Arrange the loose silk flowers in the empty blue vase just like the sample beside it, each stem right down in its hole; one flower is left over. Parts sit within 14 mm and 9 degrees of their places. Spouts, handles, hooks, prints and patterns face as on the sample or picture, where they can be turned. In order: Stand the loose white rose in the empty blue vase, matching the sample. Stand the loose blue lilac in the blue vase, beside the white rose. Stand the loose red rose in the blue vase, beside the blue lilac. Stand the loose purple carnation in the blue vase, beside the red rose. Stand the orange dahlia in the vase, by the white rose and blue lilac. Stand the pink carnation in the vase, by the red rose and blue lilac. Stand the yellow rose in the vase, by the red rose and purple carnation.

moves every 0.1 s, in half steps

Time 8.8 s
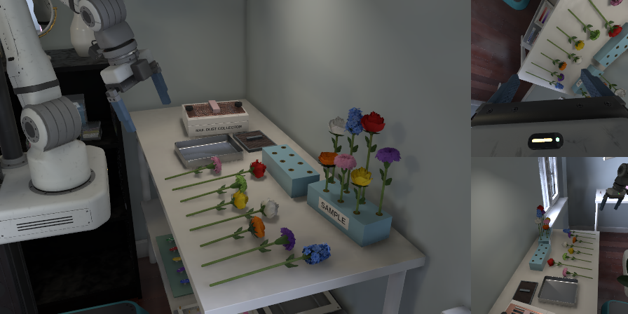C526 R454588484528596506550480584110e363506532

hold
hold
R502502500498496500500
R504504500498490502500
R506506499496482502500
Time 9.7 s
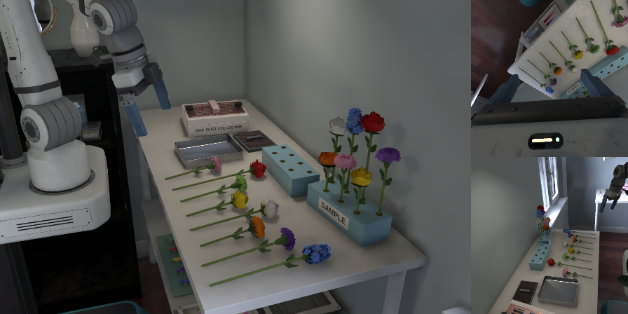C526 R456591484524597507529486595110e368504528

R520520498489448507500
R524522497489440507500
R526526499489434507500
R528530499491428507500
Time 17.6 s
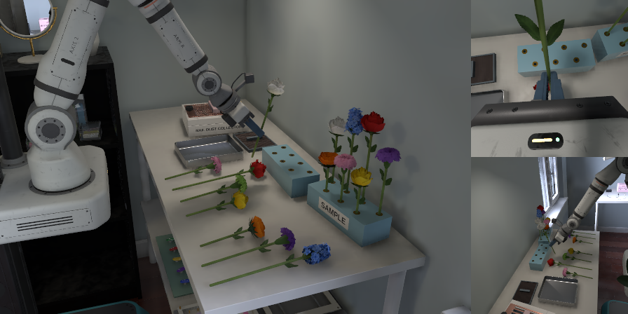C526 R519630560566573520531498405004e427512531

R547486579516498464500
R551488583516496464500
R555496580513496472500
R556502572506498483500
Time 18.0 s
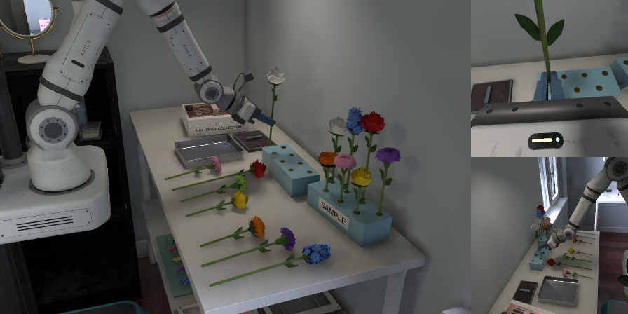C526 R527628575579555527533500405004e435518539

R550508553503500494500
R538512534
R522510516
R509506505
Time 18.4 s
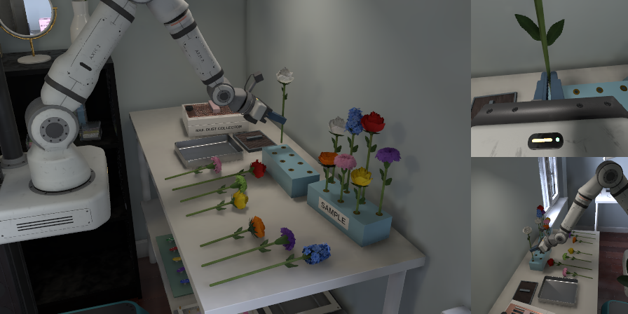C526 R537630584581551528533500405004e441523544

hold
hold
hold
R506502495
R509504493
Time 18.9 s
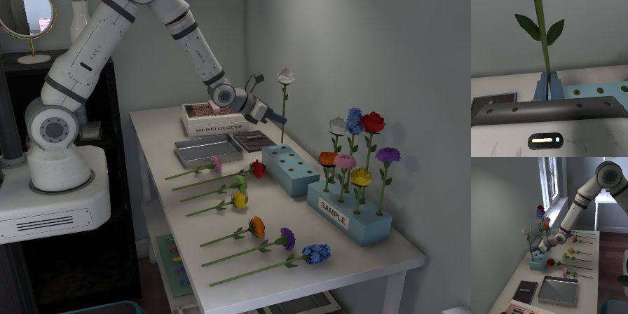C526 R537630584581551529533500406004e442523544

hold
hold
hold
R500504500
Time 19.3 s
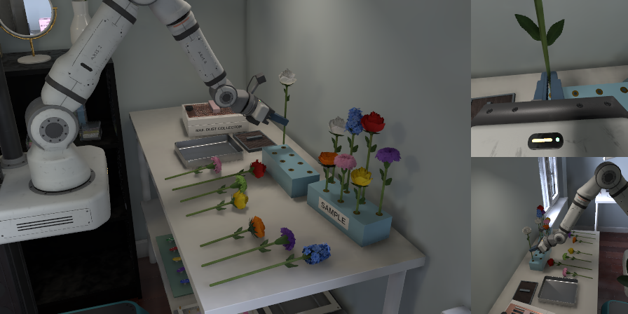C526 R538631584581551529533500406004e443524544

R500508500
R500512500
R500514500
R500516500500500498500
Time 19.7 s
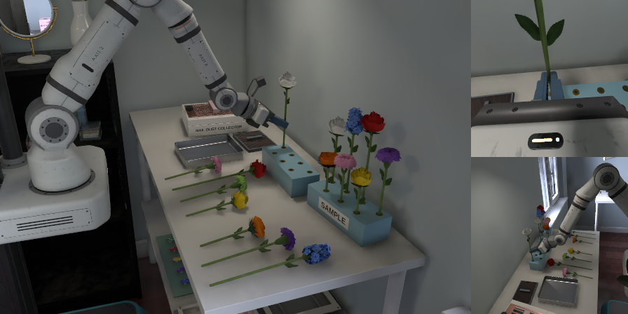C526 R539633584581551529533500406004e444525545

R500518500
R500526500
R500534500
R500540500
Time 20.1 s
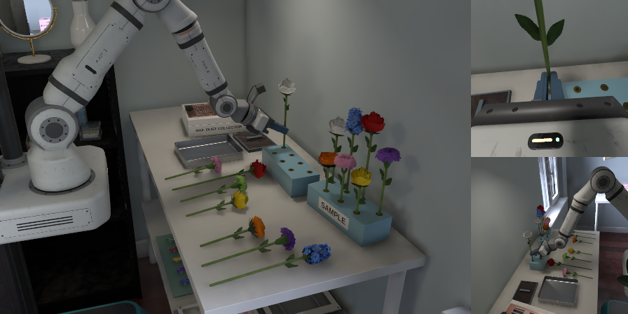C526 R539639584582550528533500406004e447528546

R500540500
R500536500
R500530500
R500520500
